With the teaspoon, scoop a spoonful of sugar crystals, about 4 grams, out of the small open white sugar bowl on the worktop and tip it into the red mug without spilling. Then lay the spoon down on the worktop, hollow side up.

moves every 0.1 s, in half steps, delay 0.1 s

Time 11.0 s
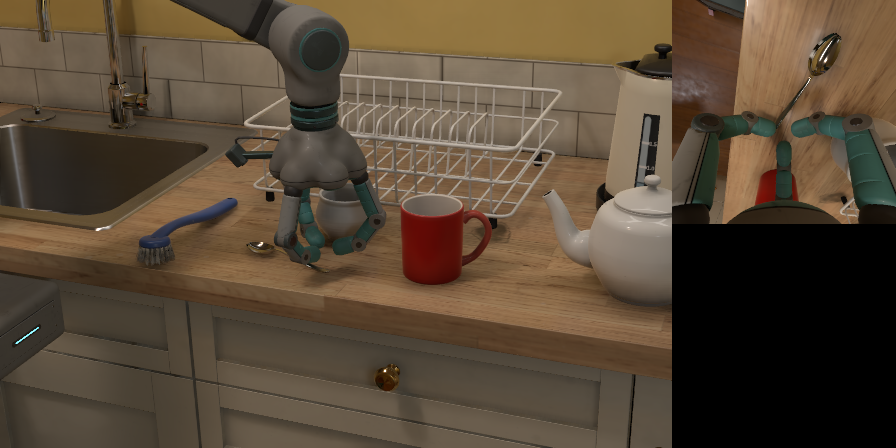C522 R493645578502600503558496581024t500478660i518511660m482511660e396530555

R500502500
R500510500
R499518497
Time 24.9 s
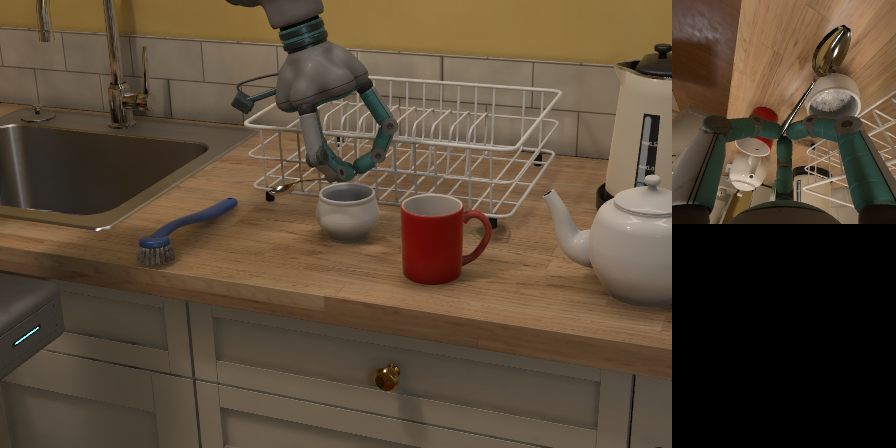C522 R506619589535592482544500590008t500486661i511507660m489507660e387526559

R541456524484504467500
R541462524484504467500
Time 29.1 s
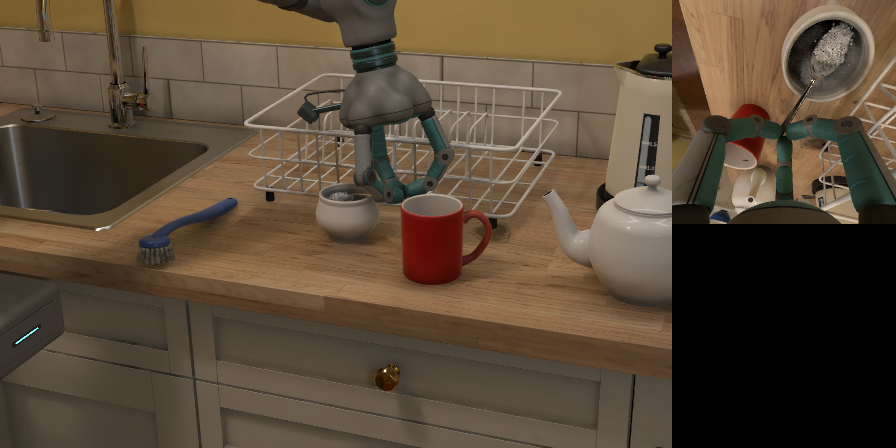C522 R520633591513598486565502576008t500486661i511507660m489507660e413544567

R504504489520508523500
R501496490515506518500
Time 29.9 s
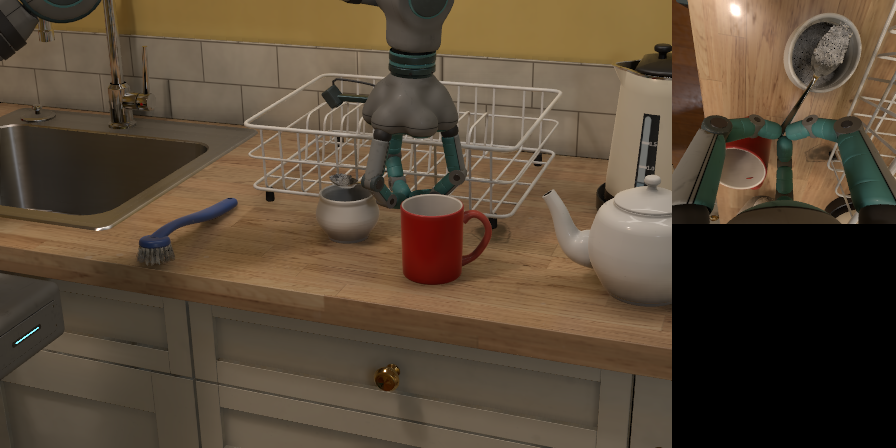C522 R521633589495600500569503572008t500486661i511507660m489507660e421550565

hold
hold
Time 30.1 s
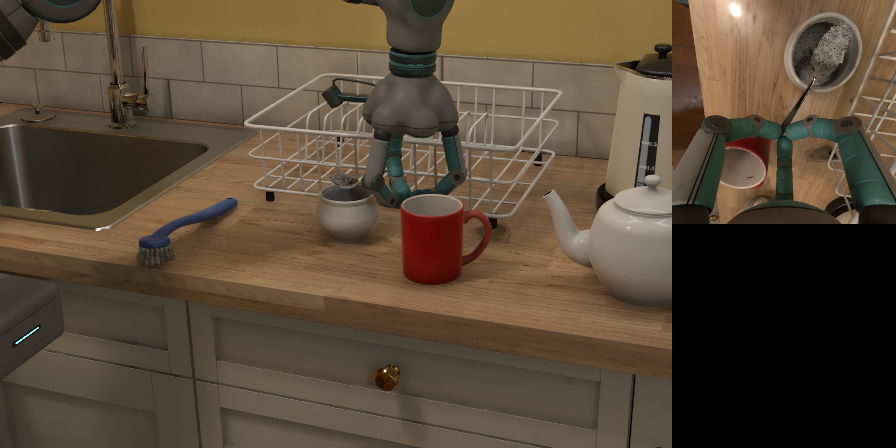C522 R521633589495600500569504572008t500486661i511507660m489507660e420550565

R500496500
R502490501
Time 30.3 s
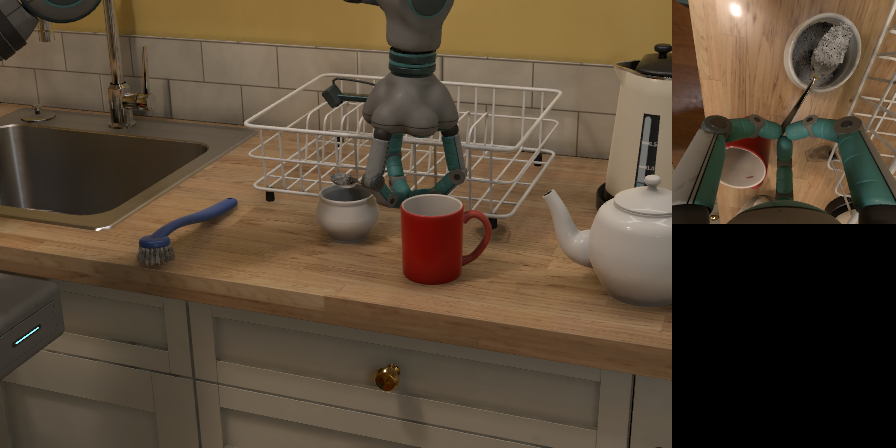C522 R521633589495600500569504572008t500486661i511507660m489507660e420550565

R502480501
R503470497
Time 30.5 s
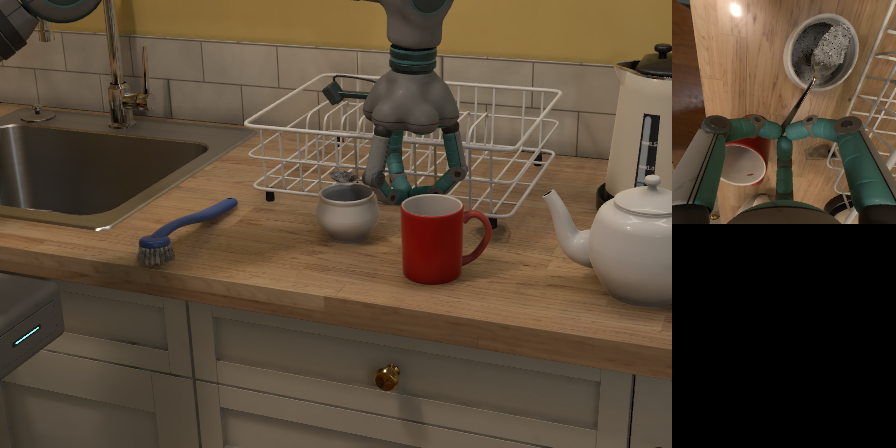C522 R521631589495600500569504572008t500486661i511507660m489507660e421550565

R513460485499506502500
R523458470499512504500
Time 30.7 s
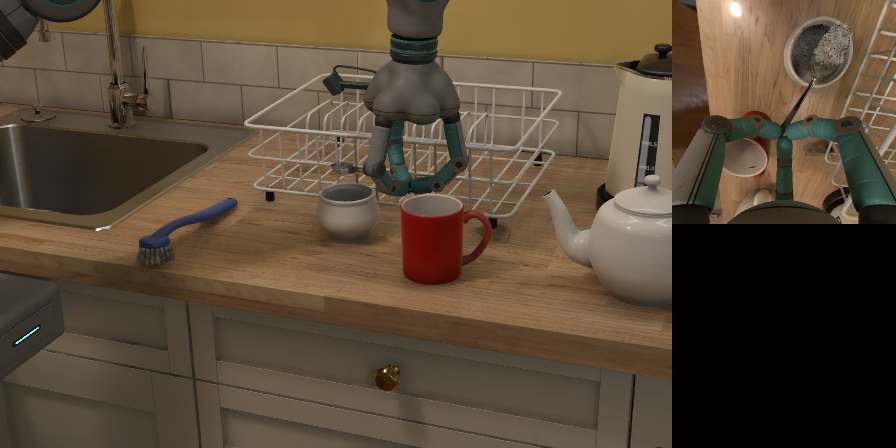C522 R522626587495600500570504571008t500486661i511507660m489507660e421550564

R530468449501518504500
R532480435501522503500
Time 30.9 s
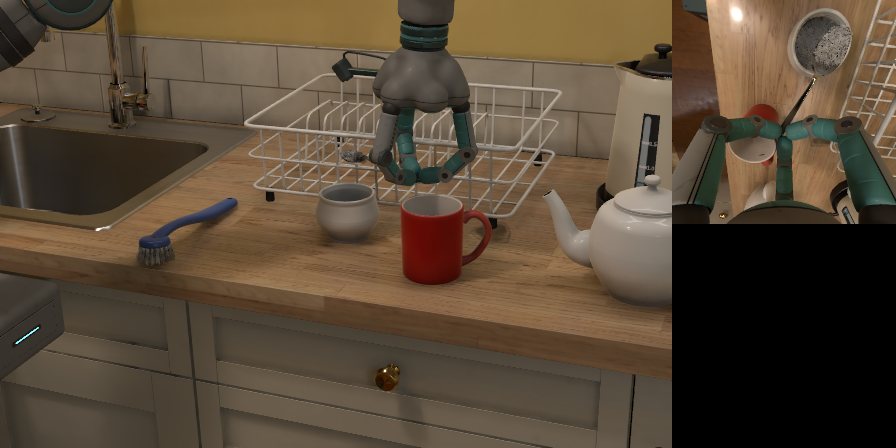C522 R525623582493600500575505567008t500486661i511507660m489507660e425553563

R533492427500524500500
R531498426500522500500
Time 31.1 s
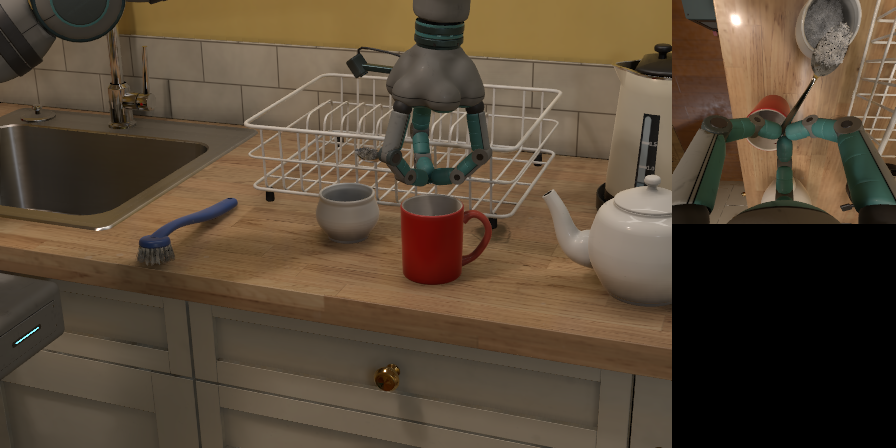C522 R529621574493600501580505559008t500486661i511507660m489507660e428556560

R531504426500522500500
R528506427500522500500
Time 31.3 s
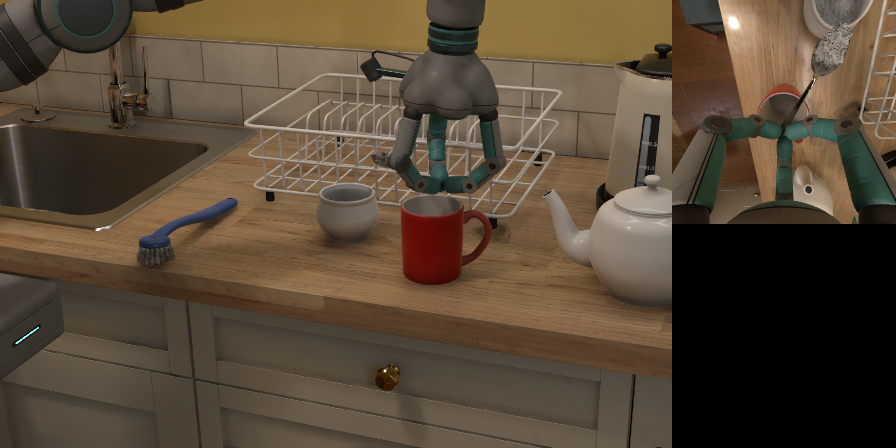C522 R532622566493600502585505552008t500486661i511507660m489507660e431559556

R528510427500522500500
R526512428500520500500
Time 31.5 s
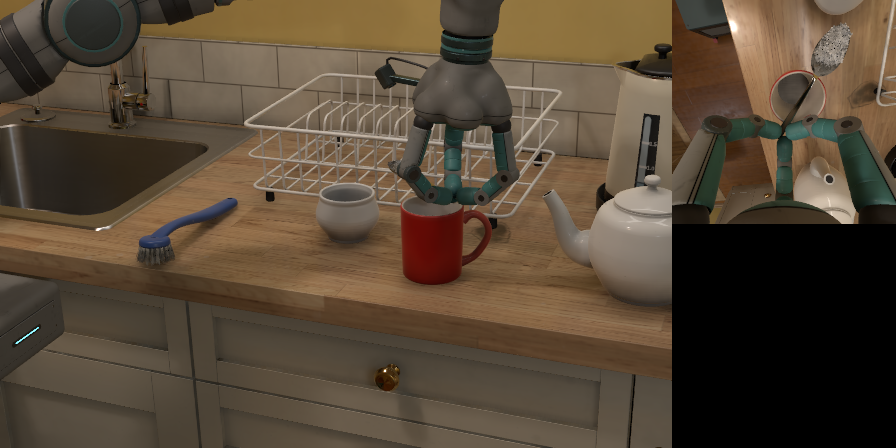C522 R535623558493600503589505545008t500486661i511507660m489507660e434562553

R522512440500518500500
R518510451499516497500
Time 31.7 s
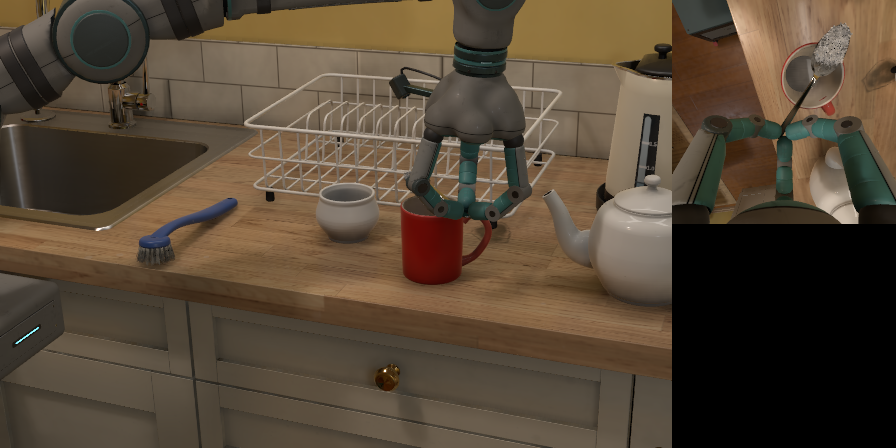C522 R538624551493600503592505538008t500486661i511507660m489507660e436566550

R511510466499510497500
R506504483
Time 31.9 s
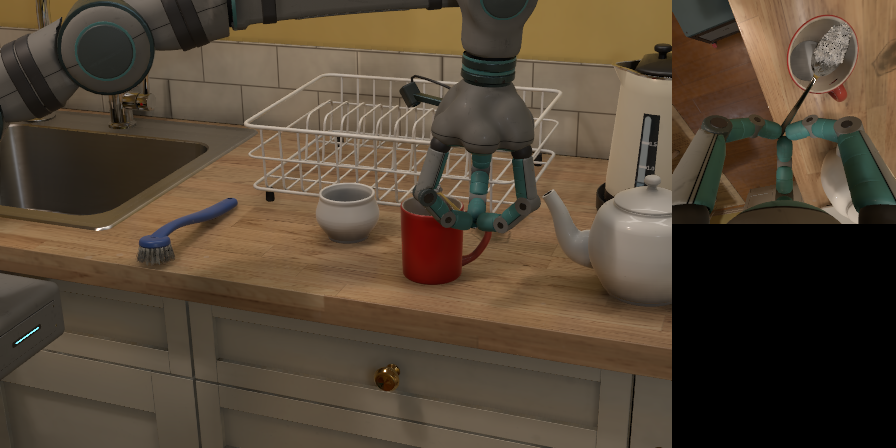C522 R539625547494600503594504534008t500486661i511507660m489507660e437567548

R503500492498502499500
hold
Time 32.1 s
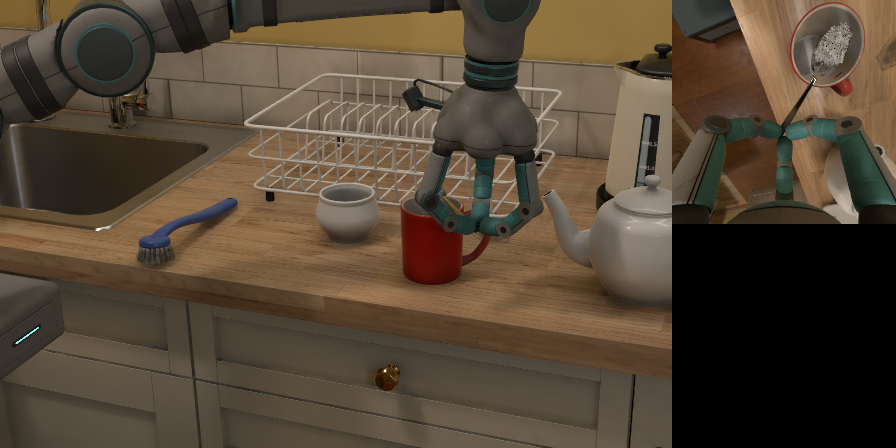C522 R539626546494600503594504534008t500486661i511507660m489507660e437567548

Rt500504498m502497499
hold
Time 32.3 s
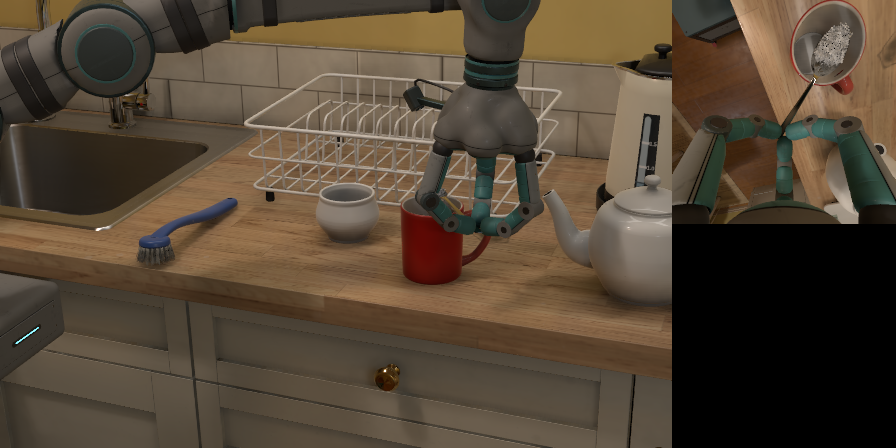C522 R540626546494600502594504533008t500486661i511507660m489507660e437567548

hold
R502494501494500498500
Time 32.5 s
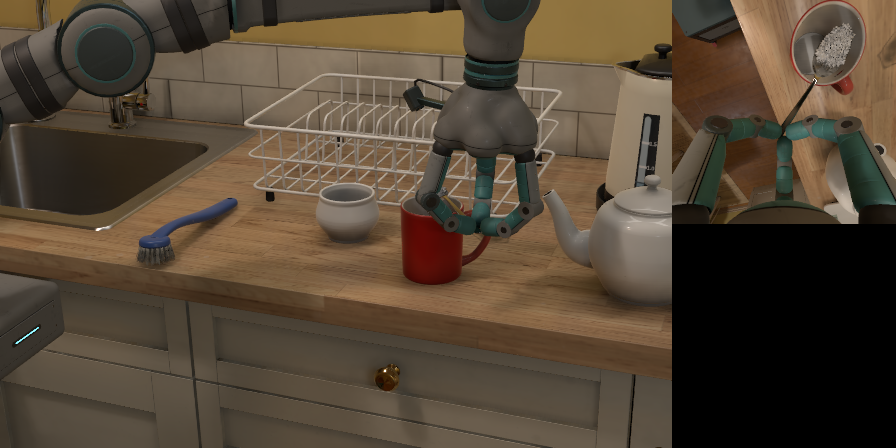C522 R540626546494600502594504534007t500486661i511507660m489507660e437567548

R502488501485498493500
R501480503478496491500
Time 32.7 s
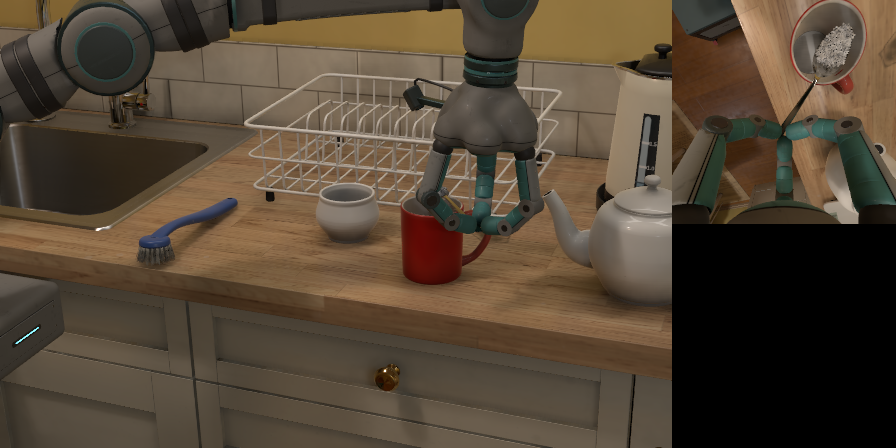C522 R540624546497600497594504534007t500486661i511507660m489507660e436565550

R503476505472496489500
R502476507468496487500
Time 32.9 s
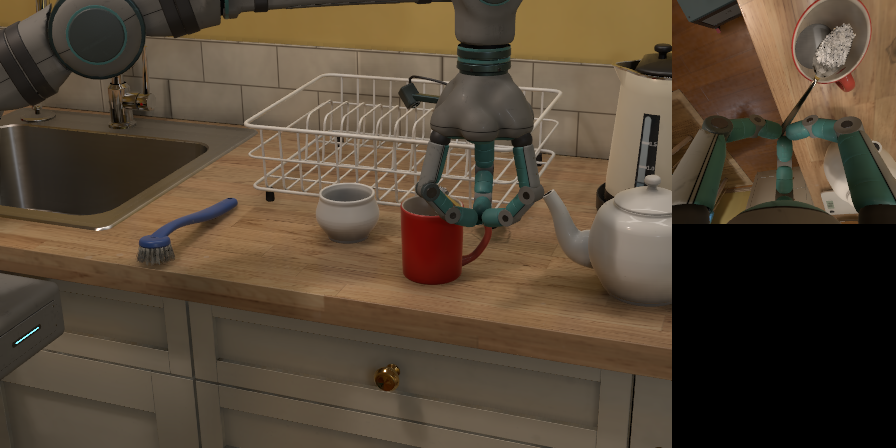C522 R540622546501599487594504535007t500486661i511507660m489507660e433561552

R499476508467496485500
R499476508467496485500
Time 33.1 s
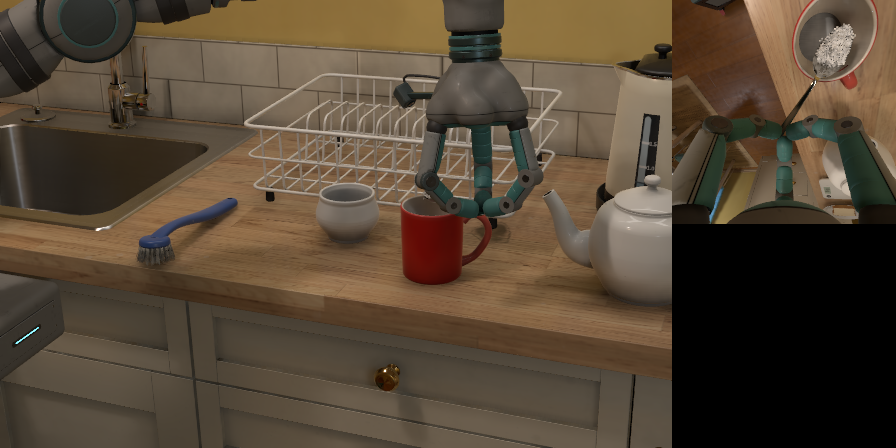C522 R541619546506597475593503536007t500486661i511507660m489507660e429556555

R499476510469496485500
R497478514470498484500
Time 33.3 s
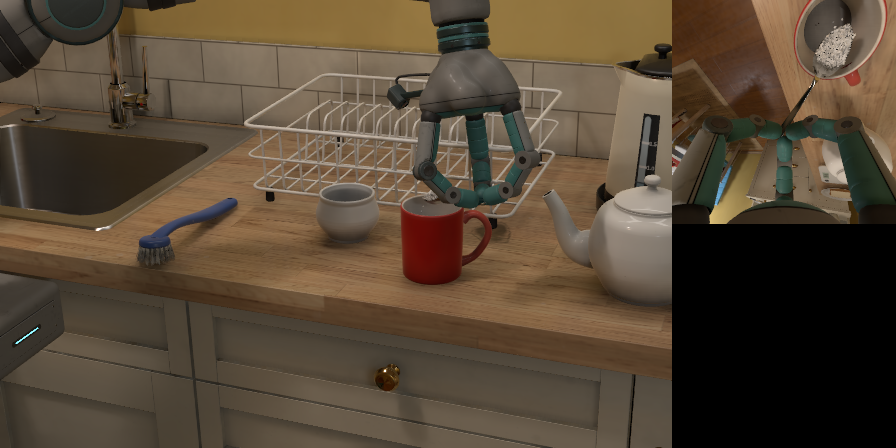C522 R541617547512592464593503537007t500486661i511507660m489507660e426553558

R495476515470498484500
R495480515469496485500
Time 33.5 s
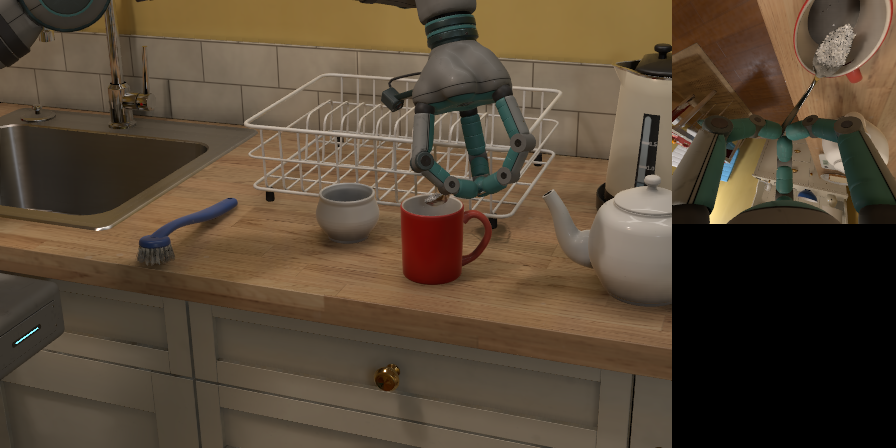C522 R540614548518587454593501537007t500486661i511507660m489507660e422550560

R495480515469496485500
R494482519470496484500
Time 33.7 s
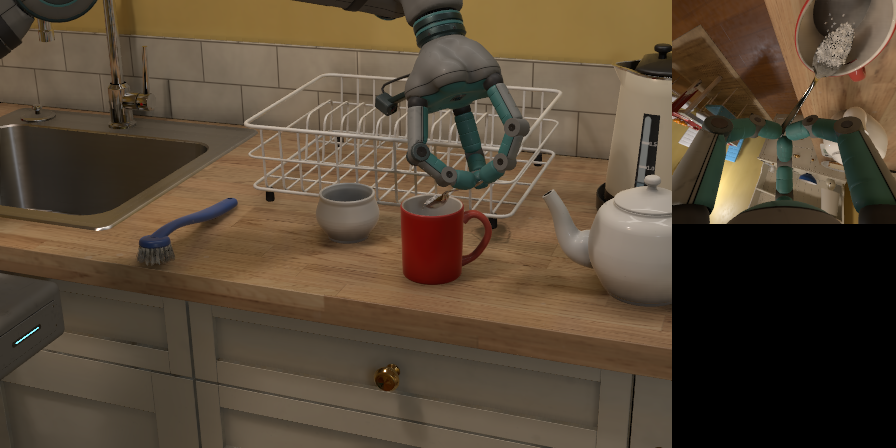C522 R540611549523580444592500539007t500486661i511507660m489507660e419548563

R491482520470496484500
R491484520470496484500
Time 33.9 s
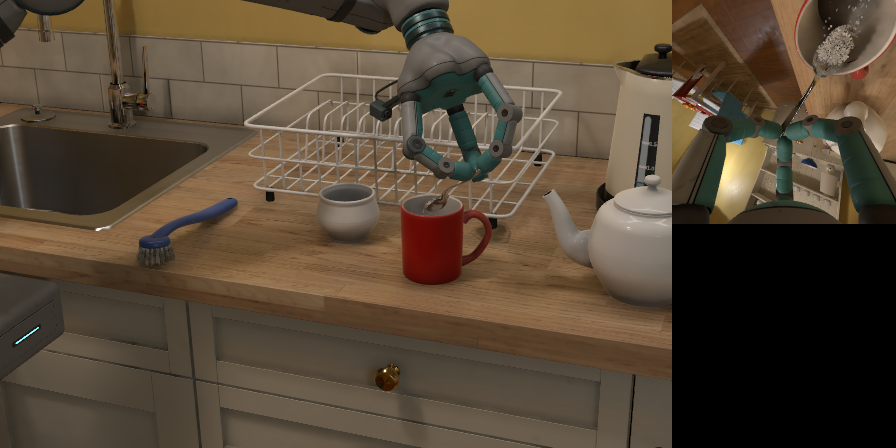C522 R539609551529571436592499540007t500486661i511507660m489507660e416547565

R491484522470496484500
R487486525472498484500
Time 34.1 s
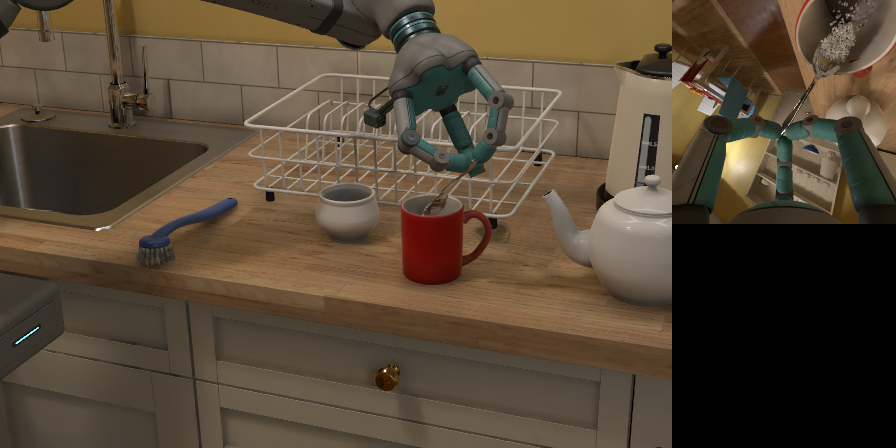C522 R539607553534561429591498542007t500486661i511507660m489507660e414546566

R487486525472498482500
R487488525470496482500
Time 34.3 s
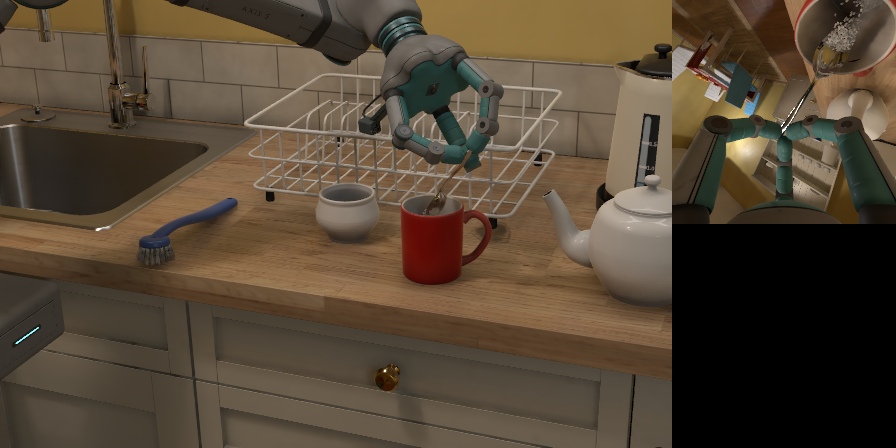C522 R537605556538551423590497543007t500486661i511507660m489507660e413546568

R487492525470496484500
R489492522475496487500
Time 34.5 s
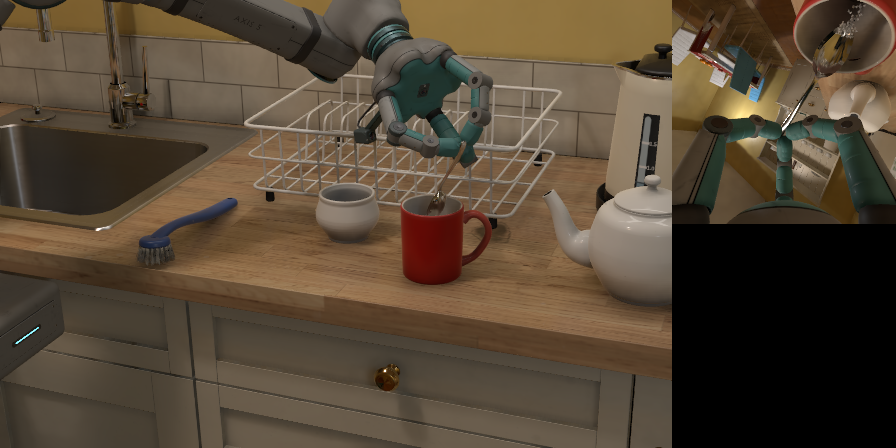C522 R536604559542539418589496545007t500486661i511507660m489507660e412547570

R491496516484498491500
R495496509491500495500
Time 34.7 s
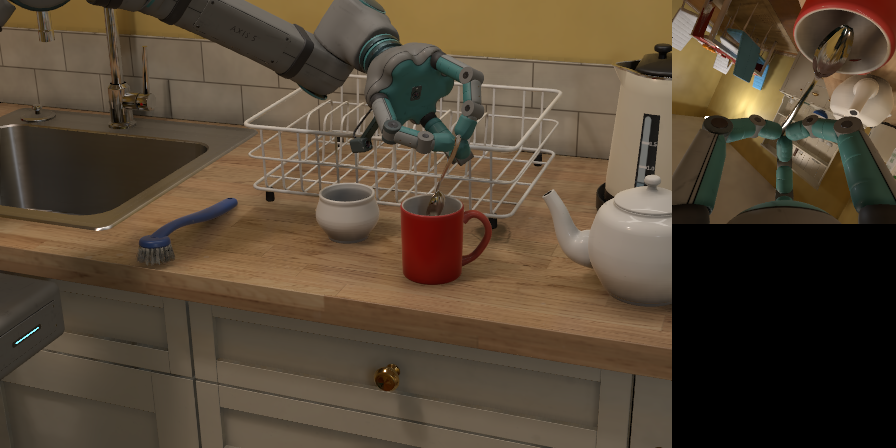C522 R535603561545532416589496546007t500486661i511507660m489507660e412548571

R499500502496500499500
hold
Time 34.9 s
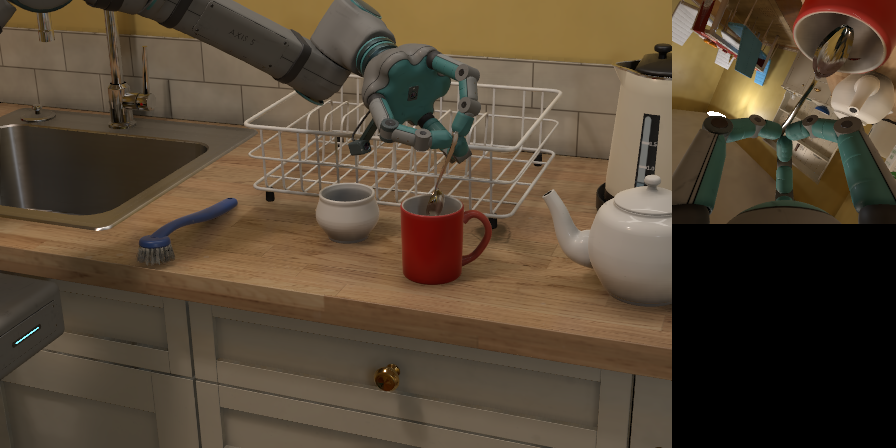C522 R535603561545530416589496546007t500486661i511507660m489507660e412548572

hold
R501492498502500501500
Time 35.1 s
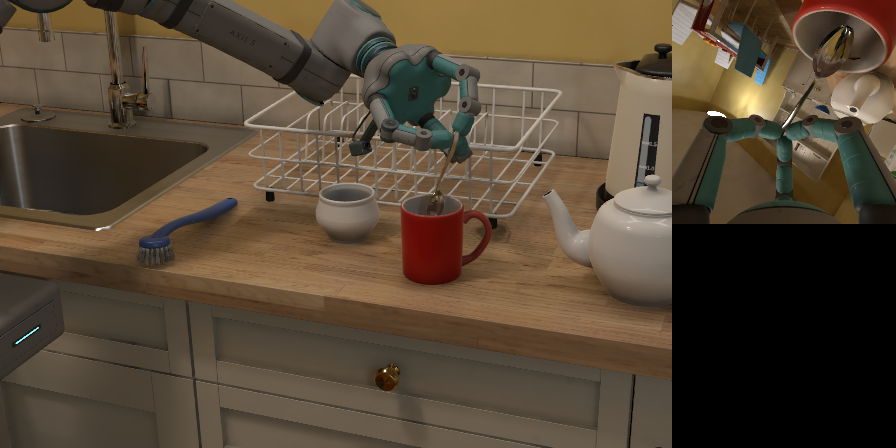C522 R535603561545530416589496546007t500486661i511507660m489507660e412548572

R501482496504500501500
R506466489509498505500t500503496i498497498m503497497
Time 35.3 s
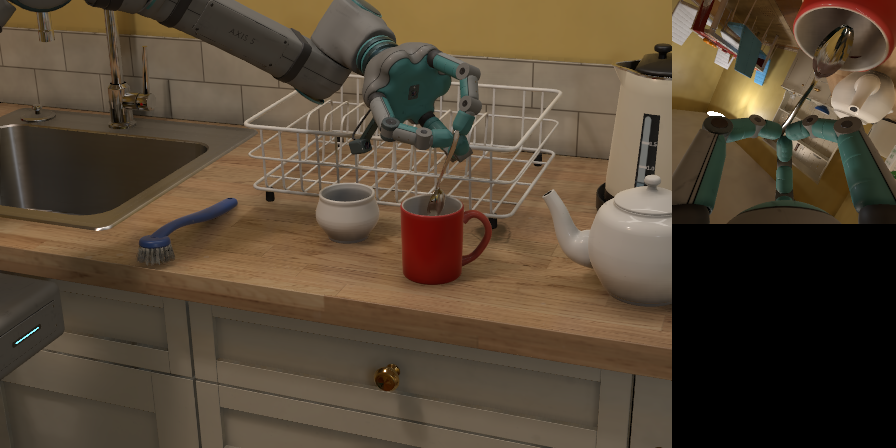C522 R535601561545532416589495546007t500486661i511507660m489507660e412547571

R507458485516496509500
R496464488525496515500
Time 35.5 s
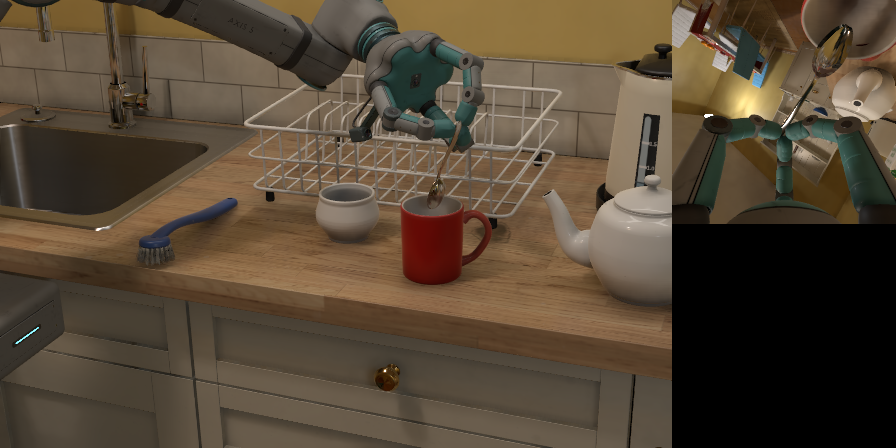C522 R536597559545538419588496547007t500485661i511507660m489507660e410545569

R480484497530494518500
R464508507531492521500t500503499i497498498
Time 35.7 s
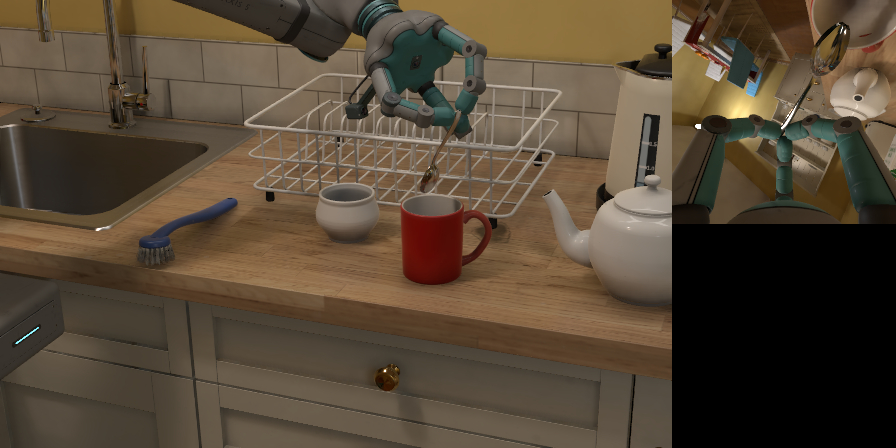C522 R534595559544549425587497548007t500485660i511506660m489507660e407540567

R452524511531492521500
R444538517529492520500
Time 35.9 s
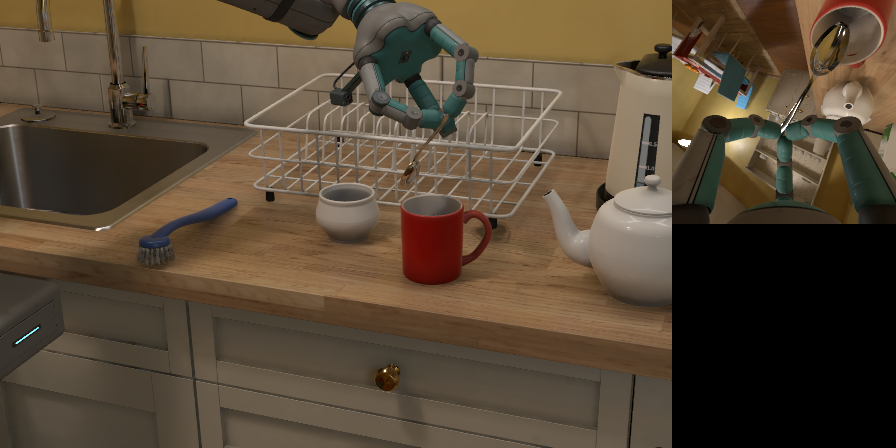C522 R529598560542561432586498551007t500485661i510506660m489507660e402536564

R441548520528492522500
R438554522530492523500
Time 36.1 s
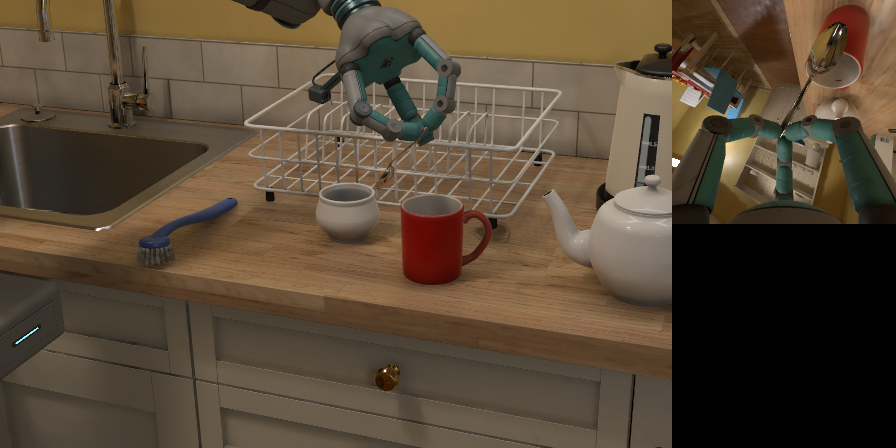C522 R522604563539571441584499554006t500485661i510506660m489507660e398533562

R438556522530492523500
R437558523530492523500
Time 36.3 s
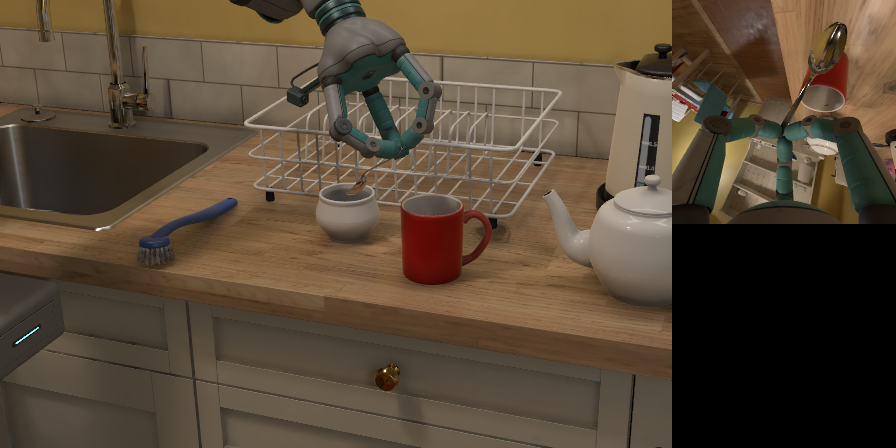C522 R515611566535580451583499556006t500485661i510506660m489507660e394530560

R436560523530494523500t500504497i499498498
R436560523530494523500
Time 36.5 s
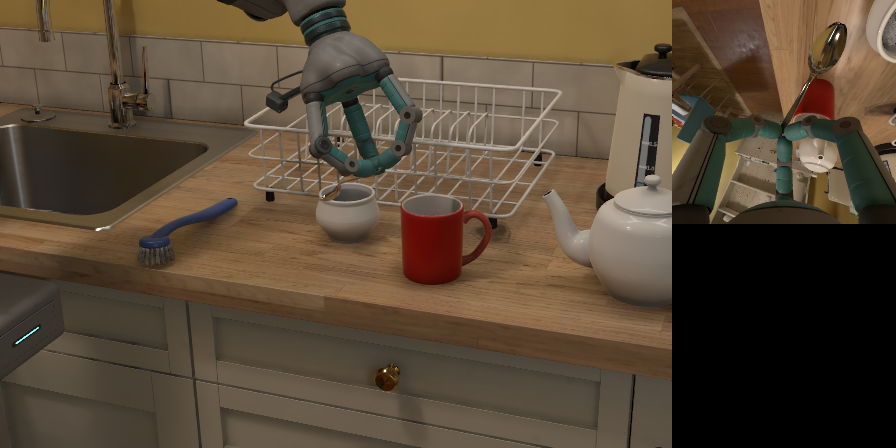C522 R508618569529587461581499559006t500485661i510506660m489507659e390528558

R436562523530492523500
R436562521530492523500
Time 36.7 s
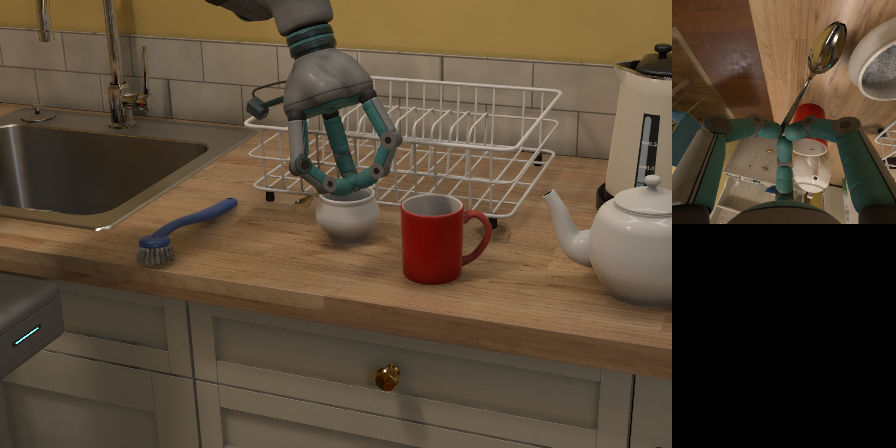C522 R501625572523593472579499561006t500486661i510506660m490507659e388527556

R436564521530492523500
R438570522530492523500
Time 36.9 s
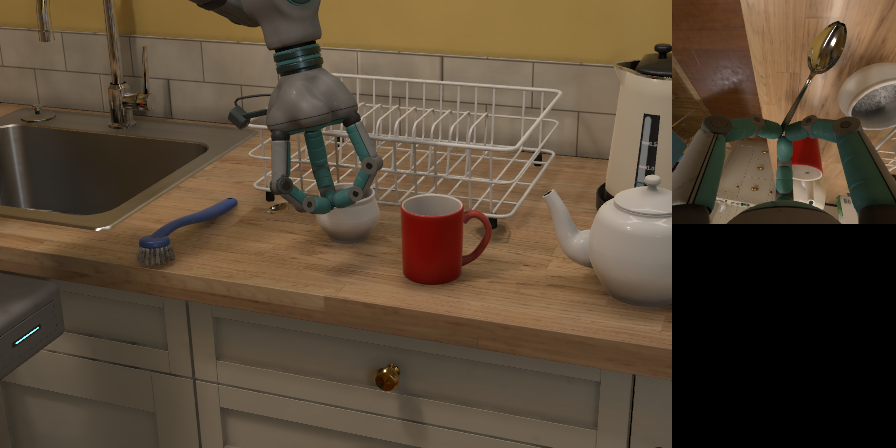C522 R493632575516597483577498563006t500486661i510506660m490507659e386526554

R440572522528492522500
R452568518523494518500
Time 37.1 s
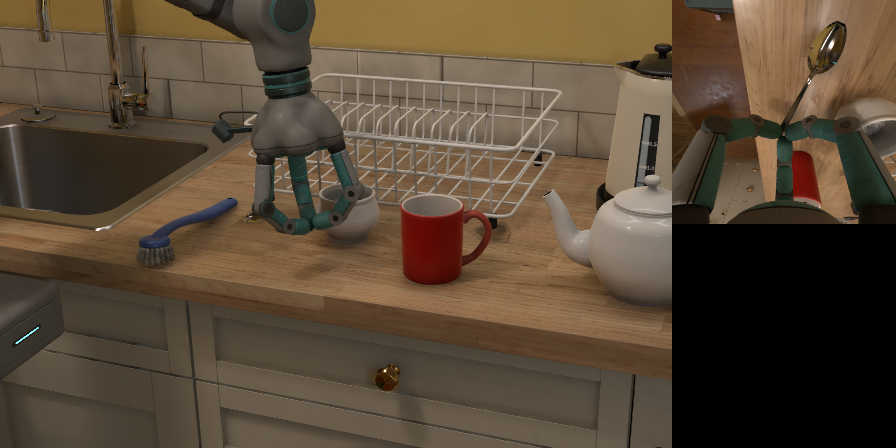C522 R486640578509599494576497565006t500486661i510506660m490507659e387526554

R466562512517496512500
R482544504508498507500
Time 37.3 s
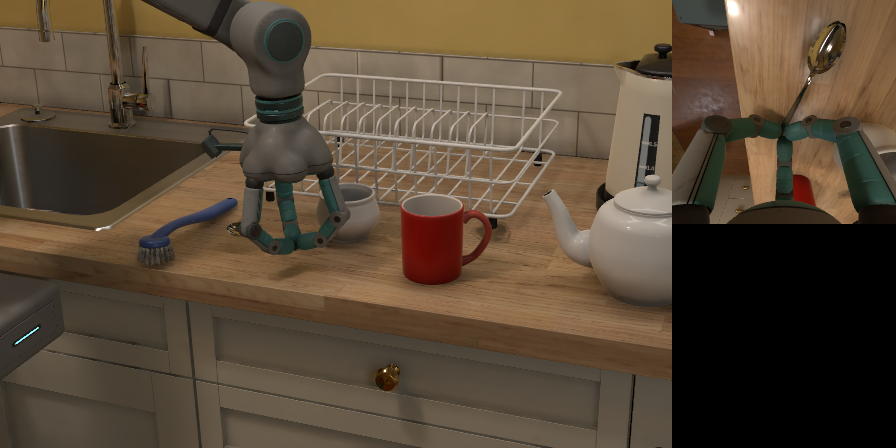C522 R482648580504600501575496566006t500486661i510506660m490507659e388527554

R496522501503498503500
R500508500
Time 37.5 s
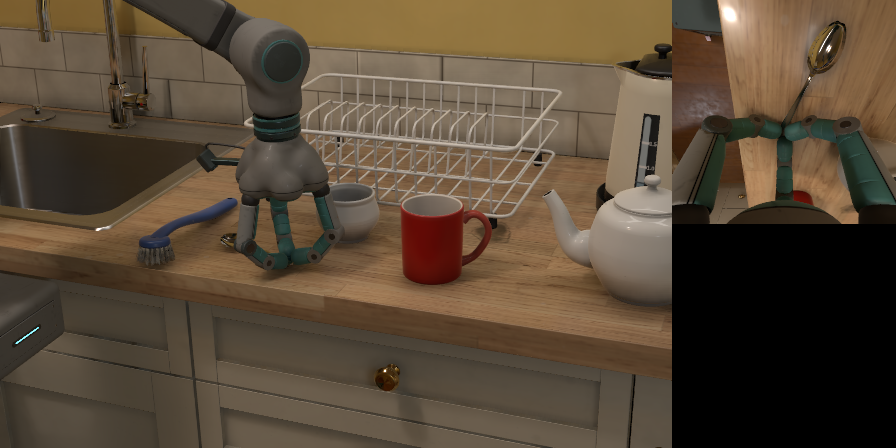C522 R481650580503600502574496567006t500486661i510506660m490507659e389528554

Rm502497499
hold
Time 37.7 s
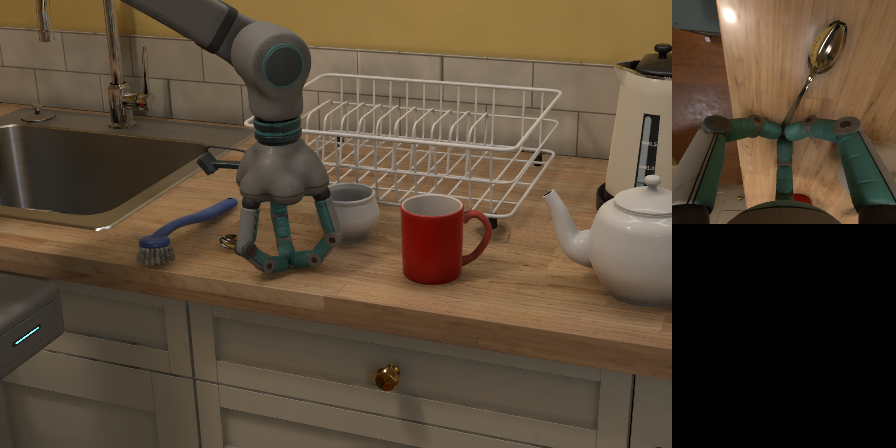C522 R481651580503600502574496567006t500486661i510506660m490507659e389528554

hold
Rt500502498i500499499m501499499
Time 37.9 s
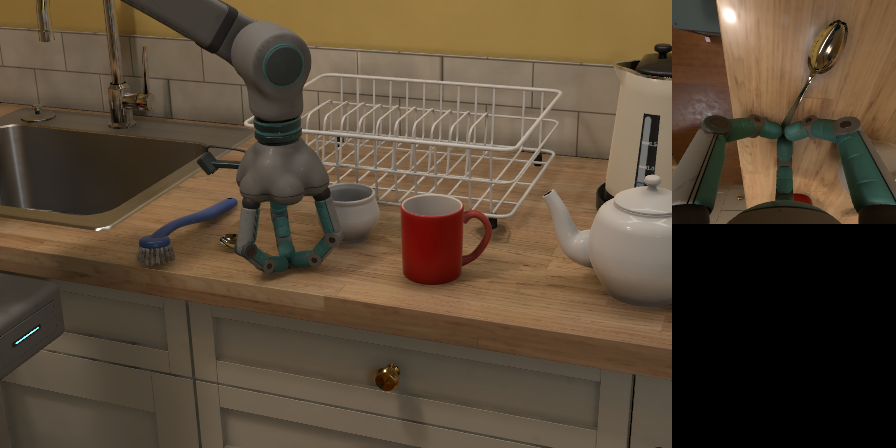C522 R481651580503600502574496567006t500486661i510506660m490507660e389528554

Rt500500499i500501500m500500499
Rt500498500i502501500m498501500
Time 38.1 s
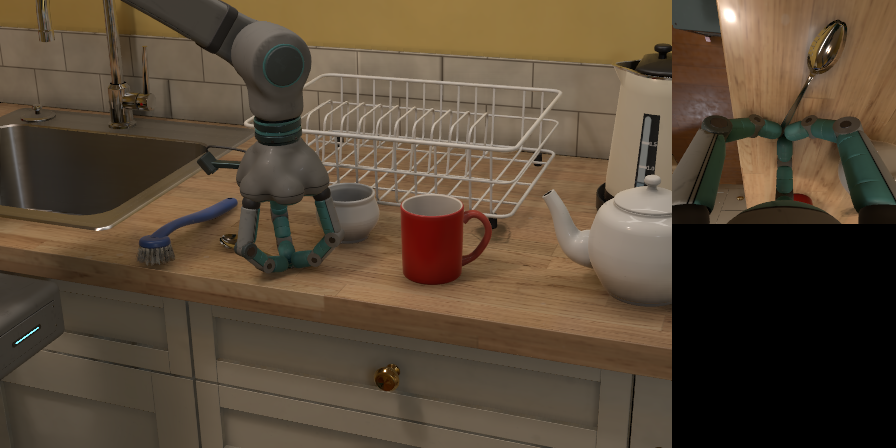C522 R481651580503600502574497567007t500485661i510506660m490507659e389528554

Rt500495500i504502500m496502500
Rt500489501i510506501m490505501
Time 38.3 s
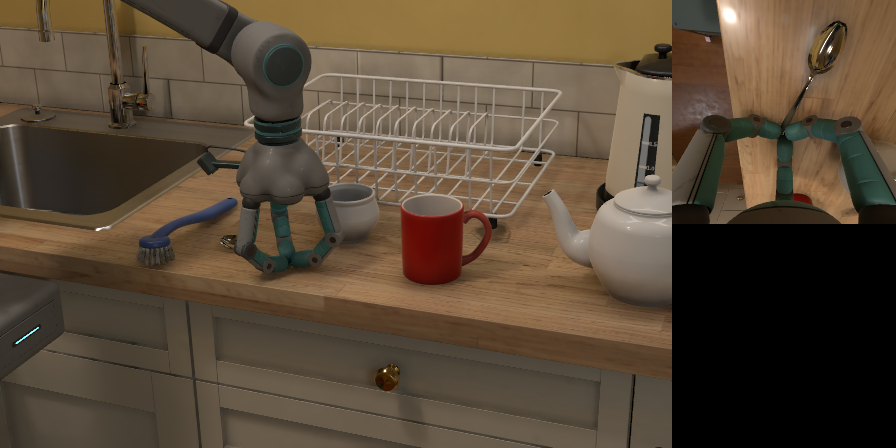C522 R481651580502600502574497567011t500483661i512507660m488508659e389528554

Rt500482502i520511505m481510506
Rt500481508i520511510m481510510
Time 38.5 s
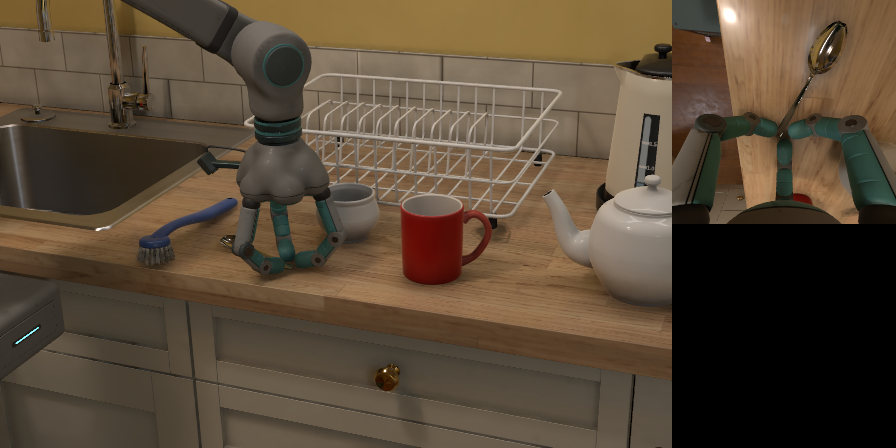C522 R482650580503600502574496567030t500474661i520512661m479513661e389528554

R498502499t500480510
Rt500484508i509505506m491505506
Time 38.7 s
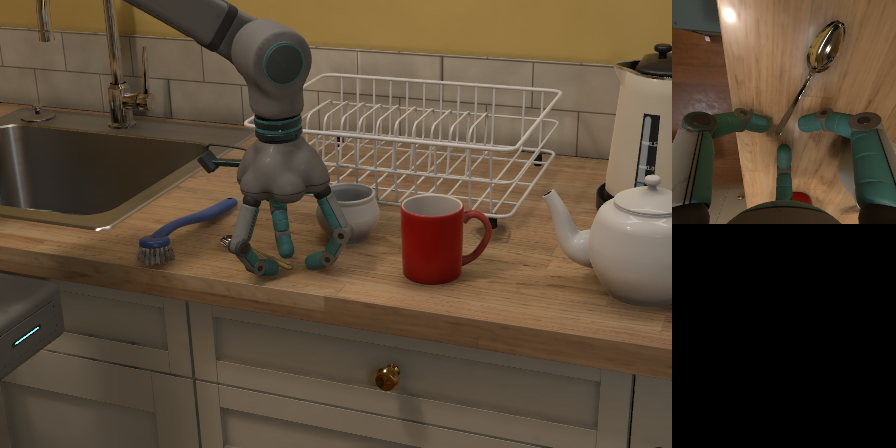C522 R482649580503600503574496567049t500466665i530517667m470517667e389528554

Rt500489503i507504504m493504504
Rt500490503i506504503m494503503
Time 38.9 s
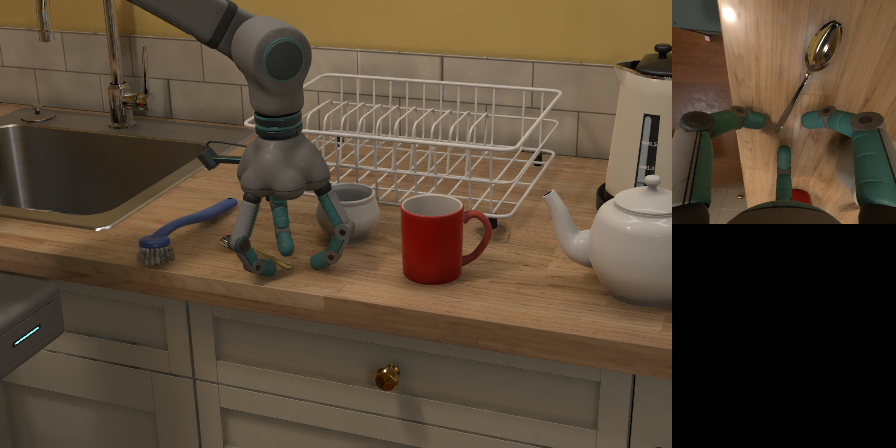C522 R482649580503600502574496567056t500461667i532519668m468519668e389528554

Rt500496499i506504503m494503503
Rt500498499i507504504m494503504
